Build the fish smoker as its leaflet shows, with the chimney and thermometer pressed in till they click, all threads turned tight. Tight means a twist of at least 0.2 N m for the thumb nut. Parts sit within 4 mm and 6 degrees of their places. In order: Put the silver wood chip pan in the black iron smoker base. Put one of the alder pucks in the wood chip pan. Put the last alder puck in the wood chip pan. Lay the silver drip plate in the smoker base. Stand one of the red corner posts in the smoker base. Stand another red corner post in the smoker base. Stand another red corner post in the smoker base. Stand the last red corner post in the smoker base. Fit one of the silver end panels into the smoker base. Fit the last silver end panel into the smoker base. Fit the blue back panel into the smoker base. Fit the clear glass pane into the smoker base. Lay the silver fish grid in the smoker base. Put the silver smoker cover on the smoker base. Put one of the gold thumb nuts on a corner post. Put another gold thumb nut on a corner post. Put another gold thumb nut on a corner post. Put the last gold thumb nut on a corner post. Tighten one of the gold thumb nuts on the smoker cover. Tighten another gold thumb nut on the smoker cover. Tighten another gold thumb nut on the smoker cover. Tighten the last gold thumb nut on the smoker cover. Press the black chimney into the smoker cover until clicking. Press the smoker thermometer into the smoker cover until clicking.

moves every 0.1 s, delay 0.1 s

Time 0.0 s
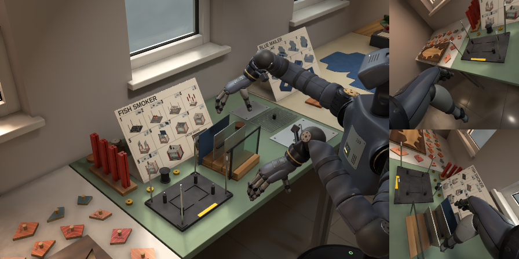C532 R536702612500600500400500493096t515488623i521606624m504606625r487607622l472604602e590689680 L556717509500600500600500507096t515512623i521394624m504394625r487393622l472396602e609697440

hold
R498498506500501500500
R495496516499504500500
R492493529498507501500
R489491540498509501500
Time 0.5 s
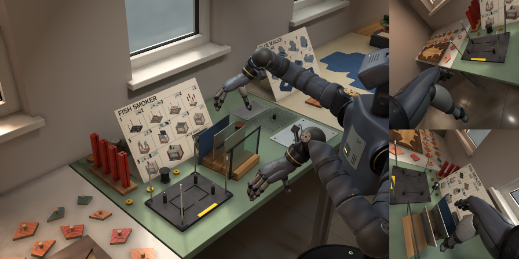C532 R534701616500600499400500497096t515488623i521606624m504606625r487607622l472604602e591690682 L556717509500600500600500507096t515512623i521394624m504394625r487393622l472396602e609697440

R486489549498510501500
R484488555498512502500
R483488559498513502500
R484488559499512502500e517499511
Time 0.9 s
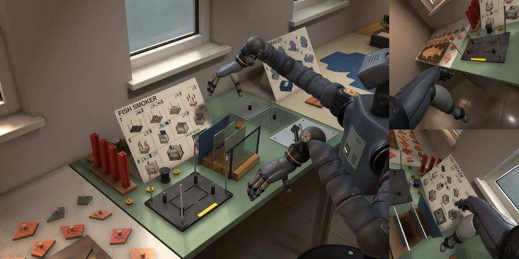C532 R528696638497600496401498513096t515488623i521606624m504606625r487607622l472604602e598691688 L556717509500600500600500507096t515512623i521394624m504394625r487393622l472396602e609697440

R484488559499512502500
R485487559498512503500
R485488559498512503500
R485488559499512503500
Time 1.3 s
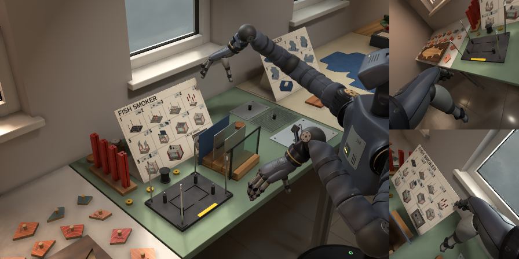C532 R521691664494600493405496531096t515488623i521606624m504606625r487607622l472604602e604691691 L556717509500600500600500507096t515512623i521394624m504394625r487393622l472396602e609697440

R485488559499512503500
R485488559499511503500e499492498
R486488556499511503500
R487488551500510503500
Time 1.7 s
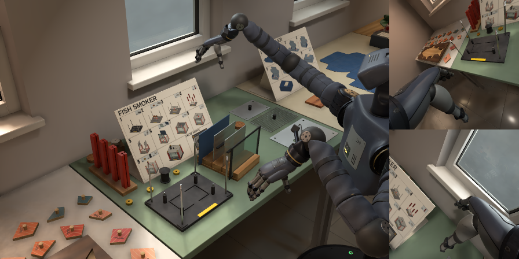C532 R514686690489599492412494547096t515488623i521606624m504606625r487607622l472604602e604690691 L556717509500600500600500507096t515512623i521394624m504394625r487393622l472396602e609697440

R488490543500509503500
R490491535500507503500
R493493526501505503500
R495494518501504502500
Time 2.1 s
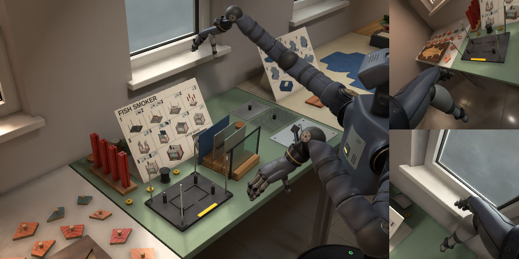C532 R509682708485599492418492557096t515488623i521606624m504606625r487607622l472604602e600685688 L556717509500600500600500507096t515512623i521394624m504394625r487393622l472396602e609697440

R497496510
hold
hold
hold
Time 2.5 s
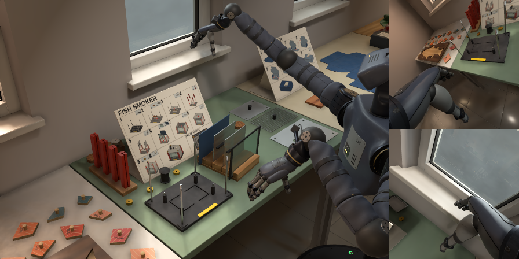C532 R508681712483598493420490559096t515488623i521606624m504606625r487607622l472604602e598683686 L556717509500600500600500507096t515512623i521394624m504394625r487393622l472396602e609697440

R500500500
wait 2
R500500499 L501499499
R503504494501496499500 L502494492500501500500
R508508488502490497500 L503488484500502500500
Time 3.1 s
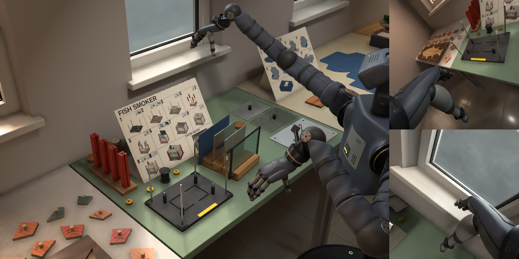C532 R508681712483598494420490559096t515488623i521606624m504606625r487607622l472604602e598684686 L556717509500600500600500507096t515512623i521394624m504394625r487393622l472396602e609697440

R513513481503484495500 L505482475500502500500
R516518475504479494500 L506476467500503500500
R518523469505475493500e517514513 L507471460500505500500
R519527465506472493500e519515513 L508467456500506500500
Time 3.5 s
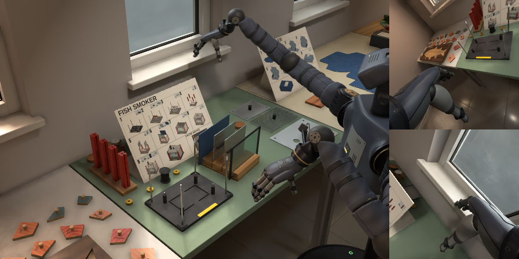C532 R514688703492600496407494535096t515488623i521606624m504606625r487607622l472604602e603689691 L558708497500600500600500503096t515512623i521394624m504394625r487393622l472396602e617696435

R520530462507471494500e520515513 L509465455500506500500
R520533461507471495500 L508465456500506500500
R521536462508471496500 L508468460500505500500
R523538463508471497500 L507472464500503500500
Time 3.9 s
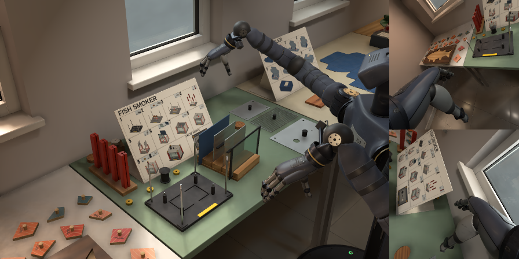C532 R523701687500600507400500493096t515488623i521606624m504606625r487607622l472604602e612695696 L562693477500600500600500494096t515512623i521394624m504394625r487393622l472396602e629695431

R527540465508471499500 L506477470500502500500
R530541468507472500500 L505482477
R531540473506474501500 L504487484499501500500
R529537477505476502500 L503491489
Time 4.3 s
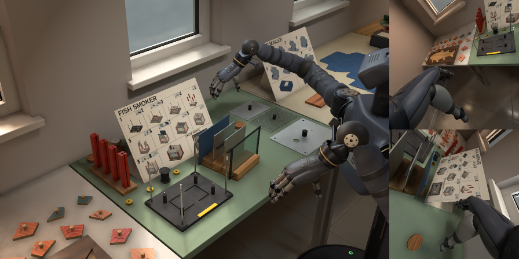C532 R535718673495598519412505453096t515488623i521606624m504606625r487607622l472604602e624700701 L564684465500600501600500491096t515512623i521394624m504394625r487393622l472396602e633693430

R525532482503479503500 L501495494
R521526486502483503500
R516519490502488502500
R511513493501492501500
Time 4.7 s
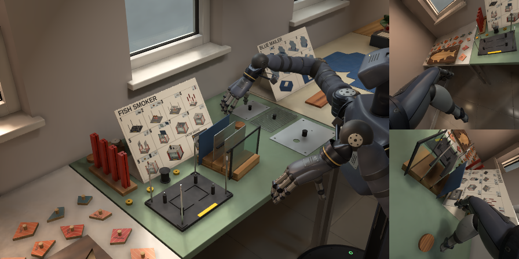C532 R545731666485596522429505430096t515488623i521606624m504606625r487607622l472604602e637701703 L565682463500600500600500490096t515512623i521394624m504394625r487393622l472396602e633693430

R505507497
R501502499500499500500
hold
hold
B503500498
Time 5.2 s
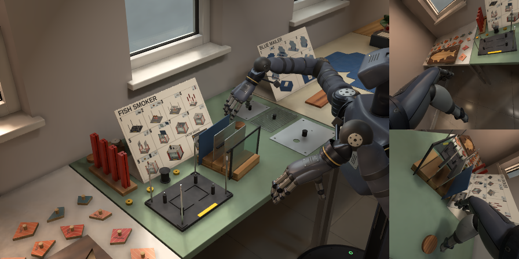C532 R547734664483596522433505426096t515488623i521606624m504606625r487607622l472604602e640701704 L565682463500600500600500490096t515512623i521394624m504394625r487393622l472396602e633693430

B511500492
B523500484
B535499476
R497502501 L495502501 B546499469
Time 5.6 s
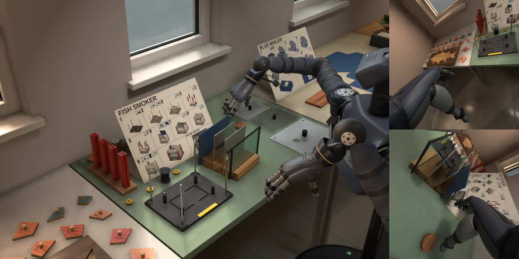C532 R545733667484596522431505428096t515488623i521606624m504606625r487607622l472604602e638701704 L559682465499600500599501488096t515512623i521394624m504394625r487393622l472396602e625693430

B554498465
L498500501 B559498461
B563498458
B564497457
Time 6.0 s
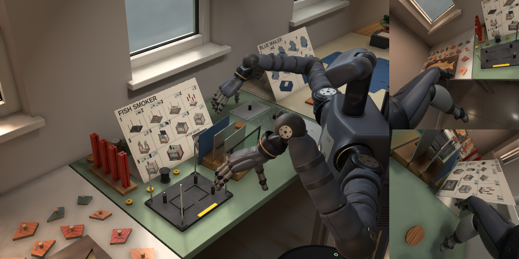C532 R533733679486596524424505436096t515488623i521606624m504606625r487607622l472604602e631701706 L525682477500600500597500478096t515512623i521394624m504394625r487393622l472396602e588693435

B563497457
B559498461
R501500501 B553498467
B545499471
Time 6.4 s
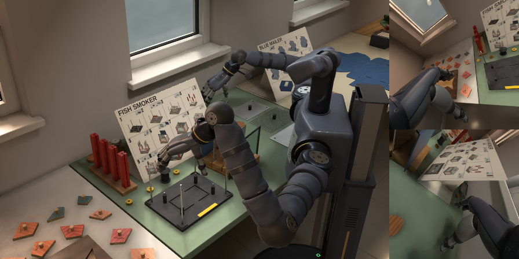C532 R521734695490596525416505446096t515488623i521606624m504606625r487607622l472604602e622701709 L487682496500600500594500465096t515512623i521394624m504394625r487393622l472396602e544693446

B534499477
L503499499 B523499485
R502498499 L504499498 B511500493
hold
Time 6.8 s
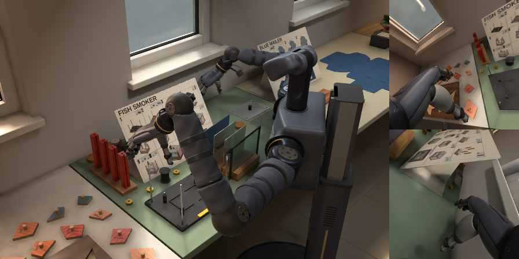C532 R515734705492596526412505452096t515488623i521606624m504606625r487607622l472604602e617701711 L466682509500600500591500458096t515512623i521394624m504394625r487393622l472396602e520693455

R502498498 L503499498
hold
hold
hold
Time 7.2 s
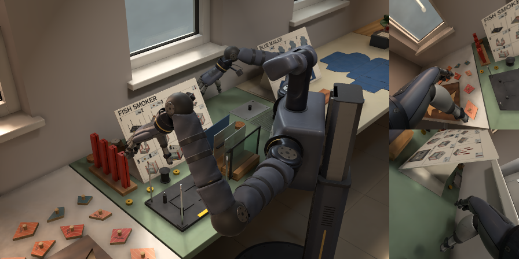C532 R515733704491596526412505452096t515488623i521606624m504606625r487607622l472604602e616701711 L467682508500600500591500459096t515512623i521394624m504394625r487393622l472396602e520693455

hold
hold
R492502498500498500500
R481506497500496499500
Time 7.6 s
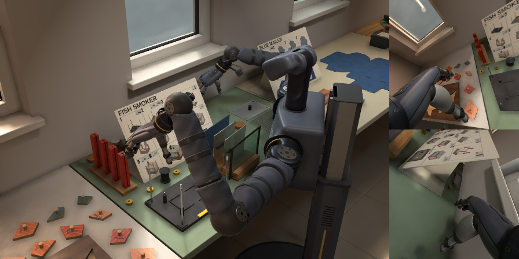C532 R515734704491596526412505452096t515488623i521606624m504606625r487607622l472604602e616701711 L467682508500600500591500459096t515512623i521394624m504394625r487393622l472396602e520693455

R471511494500493499500
R464513492500491499500
R458516490500490499500
R455519488501490500500
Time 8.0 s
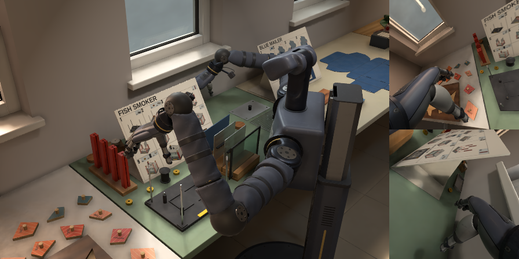C532 R503738702490596525417506444096t515488623i521606624m504606625r487607622l472604602e604703714 L466682509500600500591500458096t515512623i521394624m504394625r487393622l472396602e520693455

R457519488501491500500
R462517490500492500500
R469515492500494500500
R476512494500496501500
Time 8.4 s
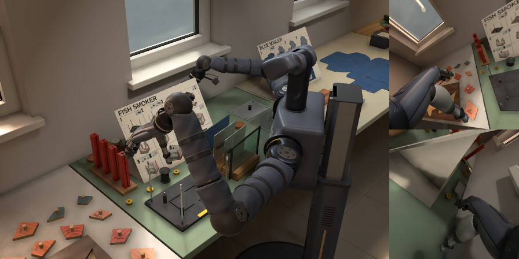C532 R485746697488596523426507433096t515488623i521606624m504606625r487607622l472604602e584707714 L466682509500600500591500459096t515512623i521394624m504394625r487393622l472396602e520693455

R482508496500498501500
R488505498e490498498
R494503499501499500500e495497499
hold
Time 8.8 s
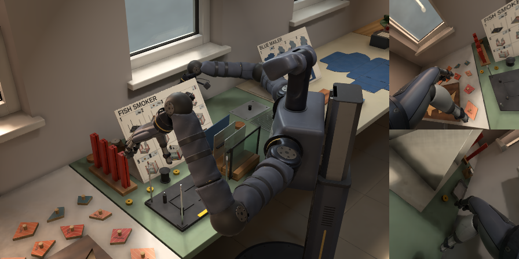C532 R476750695487597523429507430096t515488623i521606624m504606625r487607622l472604602e576709712 L466682509500600500591500459096t515512623i521394624m504394625r487393622l472396602e520693455

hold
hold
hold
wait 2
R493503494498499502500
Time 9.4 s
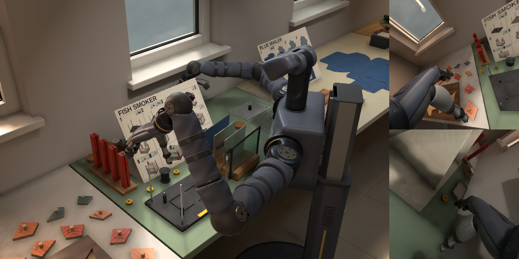C532 R476750695487596523429507430096t515488623i521606624m504606625r487607622l472604602e575709712 L466682509500600500591500459096t515512623i521394624m504394625r487393622l472396602e520693455

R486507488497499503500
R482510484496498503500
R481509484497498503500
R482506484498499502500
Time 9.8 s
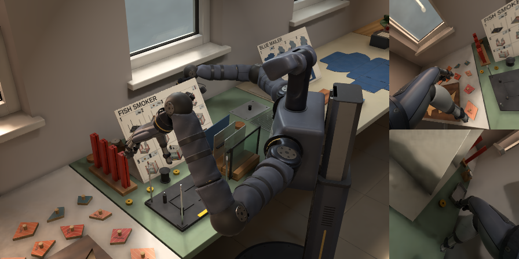C532 R470753690483597518431501428096t515488623i521606624m504606625r487607622l472604602e571711711 L466682509500600500591500459096t515512623i521394624m504394625r487393622l472396602e520693455

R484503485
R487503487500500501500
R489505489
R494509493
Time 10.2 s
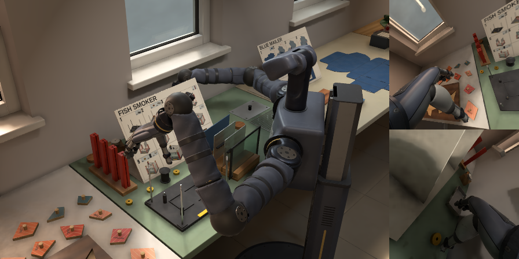C532 R463755683481597518431500428096t515488623i521606624m504606625r487607622l472604602e565713708 L466682509500600500591500459096t515512623i521394624m504394625r487393622l472396602e520693455

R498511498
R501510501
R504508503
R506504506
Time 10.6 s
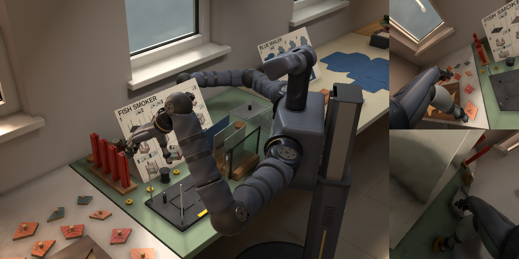C532 R462759683481597518431500428096t514488623i521606624m504606625r487607622l472604602e563714707 L466682509500600500591500458096t515512623i521394624m504394625r487393622l472396602e520693455

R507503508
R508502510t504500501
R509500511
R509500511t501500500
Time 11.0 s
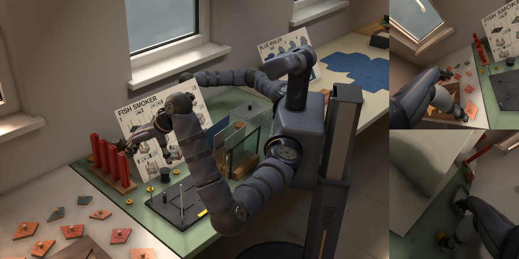C532 R465760686481597518431500428096t515488623i521606624m504606625r487607622l472604602e566715709 L466682509500600500591500459096t515512623i521394624m504394625r487393622l472396602e520693455

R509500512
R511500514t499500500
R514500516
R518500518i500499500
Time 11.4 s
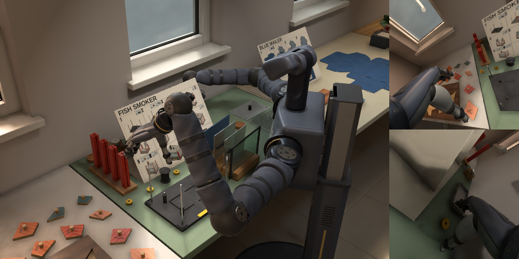C532 R470760692481597518431499428096t515488623i521606624m504606625r487607622l472604602e571714710 L466682508500600500591500459096t515512623i521394624m504394625r487393622l472396602e520693455

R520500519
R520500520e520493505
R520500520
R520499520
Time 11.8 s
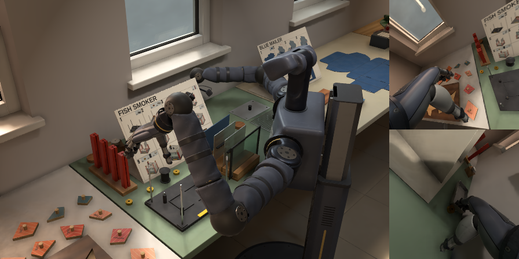C532 R478760700481597518431499428096t515488623i521606624m504606625r487607622l472604602e580713712 L467682509500600500591500458096t515512623i521394624m504394625r487393622l472396602e520693455

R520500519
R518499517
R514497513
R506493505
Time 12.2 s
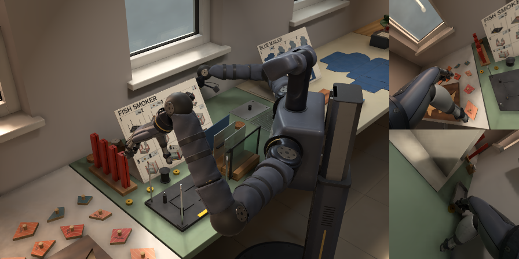C532 R486760708481597518431499428096t515488623i521606624m504606625r487607622l472604602e588711714 L467682509500600500591500459096t515512623i521394624m504394625r487393622l472396602e520693455

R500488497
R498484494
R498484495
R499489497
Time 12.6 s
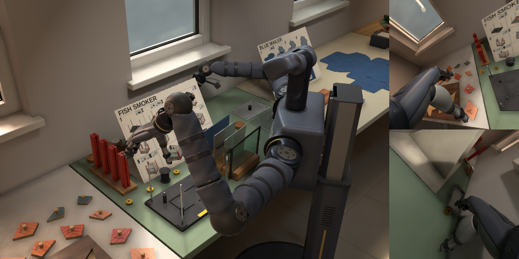C532 R487754707481597518431500428096t515488623i521606624m504606625r487607622l472604602e589710714 L466682509500600500591500458096t515512623i521394624m504394625r487393622l472396602e520693455

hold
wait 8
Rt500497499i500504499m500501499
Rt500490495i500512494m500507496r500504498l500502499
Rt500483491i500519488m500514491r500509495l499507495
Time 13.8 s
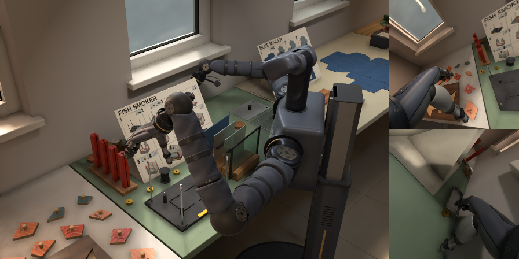C532 R486752707481597518431500428096t515487623i521607624m504607625r487607622l472604602e589709714 L466682509500600500591500459096t515512623i521394624m504394625r487393622l472396602e520693455

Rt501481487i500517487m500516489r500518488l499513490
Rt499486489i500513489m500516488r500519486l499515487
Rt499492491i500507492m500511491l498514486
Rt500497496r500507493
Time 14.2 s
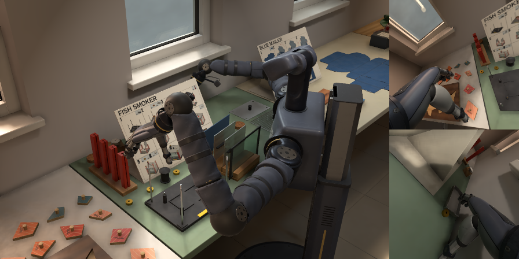C532 R486752707481597518431500428096t516467610i521627611m504624614r487624611l471616593e589709714 L466682509500600500591500459096t515512623i521394624m504394625r487393622l472396602e520693455

Ri500501498m500503498r500503497
R499500499t500503503i500497503m500497503r500496503l501499501
R493501494501499500500t500504505i500495505m500495505
R485502486502498500500t500504505i500496504r500496504
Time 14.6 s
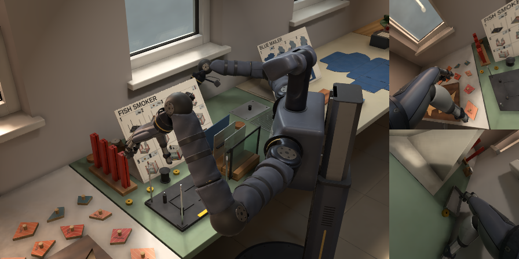C532 R486753707481597518431500428096t515464607i521629607m504630609r487630605l470622587e588709714 L467682509500600500591500459096t515512623i521394624m504394625r487393622l472396602e520693455

R477503480502497500500t500502501i500499500m500499500l500501499
R473503476503497500500t500509505i500496502m500497501
R472503475503496500500t500501500i500499501m500499501
R473503475503496500500t500504502i500497502m500498501e471501493
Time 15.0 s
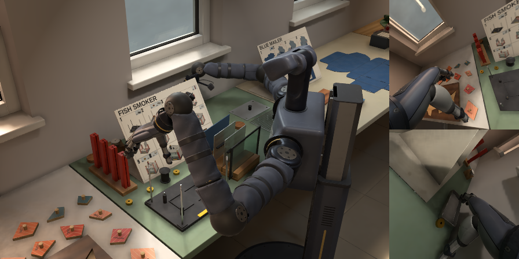C532 R477754699480596520434502425096t515470612i521625611m504625612r487626609l471621589e579711712 L466682509500600500591500459096t515512623i521394624m504394625r487393622l472396602e520693455

R477502479503497500500t500496498i500501500m500501500
R483501484
R491501491501499501500
hold
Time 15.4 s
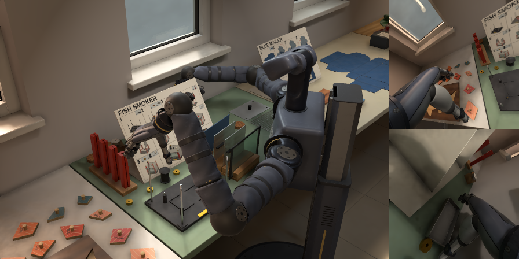C532 R467755690480595523437505422096t515470612i521624612m504624613r487626609l471621588e568712709 L466682508500600500591500458096t515512623i521394624m504394625r487393622l472396602e520693455

hold
hold
hold
hold
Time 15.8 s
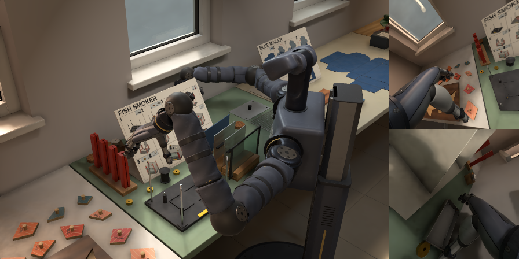C532 R467755689479595523438505422096t515469612i521624612m504625613r487626609l471621588e567712709 L466682509500600500591500459096t515512623i521394624m504394625r487393622l472396602e520693455

hold
R501508501
R501516501500500499500
R501518501
R500515500
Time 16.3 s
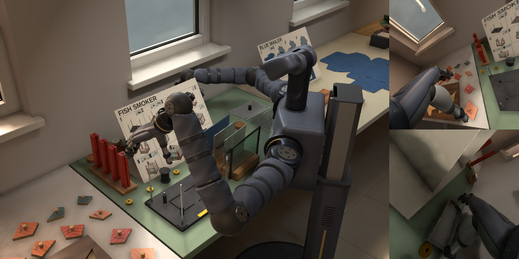C532 R467758689479595523438505422096t515469612i521624612m504625613r487626609l471621588e567713709 L467682508500600500591500459096t515512623i521394624m504394625r487393622l472396602e520693455

R500509500
hold
hold
hold
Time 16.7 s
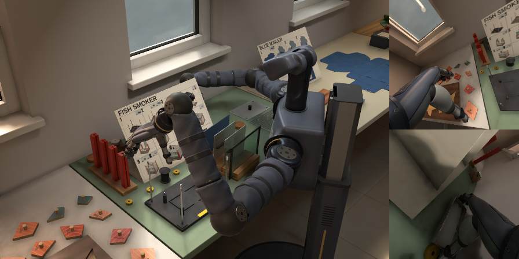C532 R467762689480595523438506422096t515469612i521624612m504625613r487626609l471621588e568715709 L466682509500600500591500459096t515512623i521394624m504394625r487393622l472396602e520693455

Rt500505503i500495504m500495504r500495504l501495505
hold
Rt500505503i500494504m500495504r500494504
Rt500501501i500494504m500494504r500494504l500496504
Rt500497498i500495504m500495504r500495504l500496504
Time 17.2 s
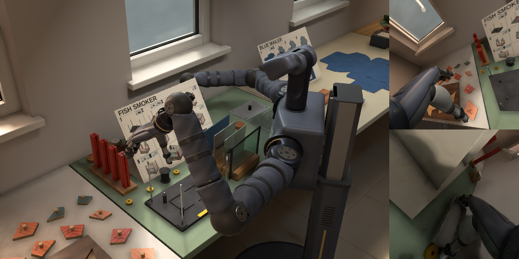C532 R467762689480595523438506422096t515473614i521619616m504619618r487620613l472616593e568715709 L467682509500600500591500458096t515512623i521394624m504394625r487393622l472396602e520693455

Ri501500500m500494504r500495503l500495504
Ri500501499m500494503r500495503l500495504
Rm500494503r500494503l500496503
Rm500494503l500496503
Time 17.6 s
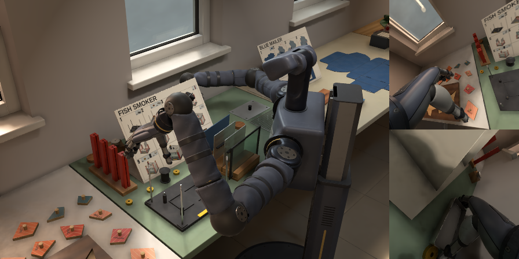C532 R467762689479595523438505422096t515470612i521618617m504613622r488613618l472610598e568715709 L466682508500600500591500459096t515512623i521394624m504394625r487393622l472396602e520693455

Ri500499501m500499500r500497502l500495503
Rt500505503i500495502m500498500l500498501
Rt500511506i500492504m501496501r500498501
Rt500514507i500491503m501494501r500497501
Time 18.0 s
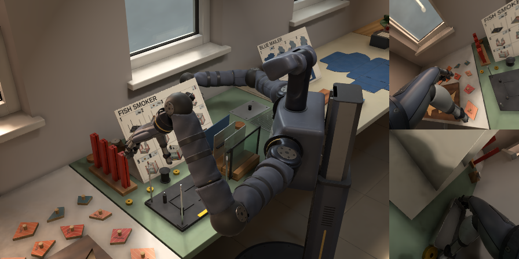C532 R467762689479595523438505422096t515471613i521616618m503612622r488611620l472606601e568715709 L467682508500600500591500459096t515512623i521394624m504394625r487393622l472396602e520693455

Rr500496501
Rt500512505i500491504m500491502l500498502
Rr500494502
Rt499509503i500490505m500489503
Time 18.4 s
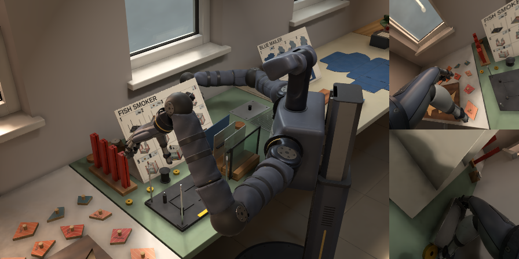C532 R467762690480595523438506422096t516476617i521615618m504612622r487612619l471606601e568715709 L467682509500600500591500458096t515512623i521394624m504394625r487393622l472396602e520693455

hold
R500502500
R500496500
R500486500t498508502i500488504r500494502
R503476501500500501500
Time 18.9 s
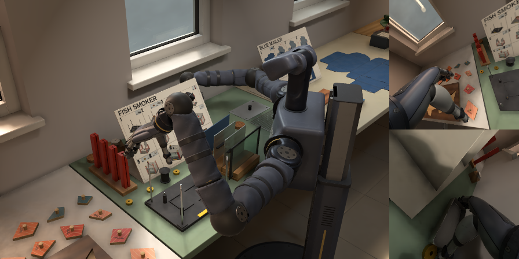C532 R467761690480595523438506422096t517476617i521615619m503612623r487611620l472604602e567715709 L466682509500600500591500459096t515512623i521394624m504394625r487393622l472396602e520693455

R509471503501499502500t495507502r501493502
R519470507501497502500
R531470512502495503500
R543470515503494504500t494507502i500491504
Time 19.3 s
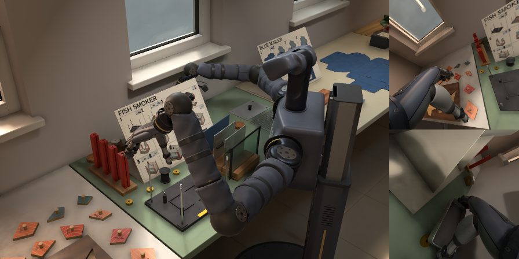C532 R473749692477594524440505420096t517477617i521613619m503612623r488611620l471604602e572711711 L466682508500600500591500459096t515512623i521394624m504394625r487393622l472396602e520693455

R552469516504493505500
R557469516504492506500t493506502m501490502
R559470514504491507500
R559470509503491507500
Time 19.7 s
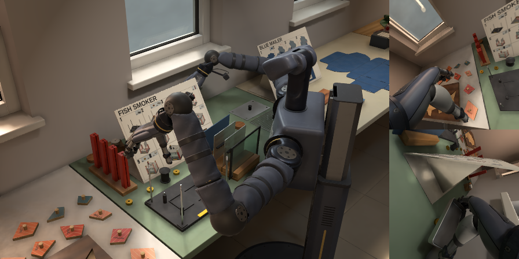C532 R495735699465590526449505414096t515476617i521613620m503612624r488611620l471604602e594706714 L466682509500600500591500458096t515512623i521394624m504394625r487393622l472396602e520693455

R557470503503492506500
R551470496503493506500t497507502i500492503r500493502e551490487
R542471488502495506500
R530473478500497505500
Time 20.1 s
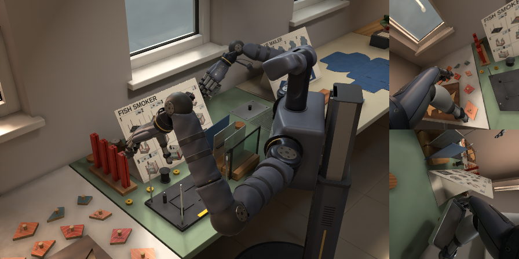C532 R518722699453584526458505409096t515475617i522613620m504611624r488611620l471604602e621700710 L467682509500600500591500458096t515512623i521394624m504394625r487393622l472396602e520693455

R518474468500498503500
R506475457499500502500
R496476448498502501500i499492503r500492503
R489478443498503501500
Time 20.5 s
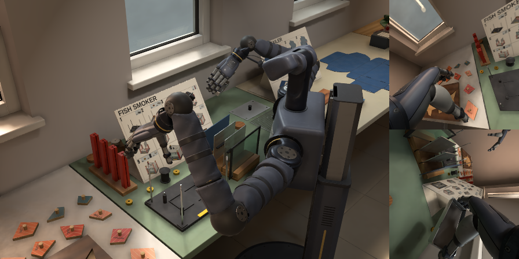C532 R524711684449582525459503409096t516476617i522613620m504611624r488611620l471604602e628699707 L467682509500600500591500459096t515512623i521394624m504394625r487393622l472396602e520693455

R484481443498503500500
R480484444498504500500t497507502r501490503
R478487444498505499500e420498510
R476488442497505499500e415490501
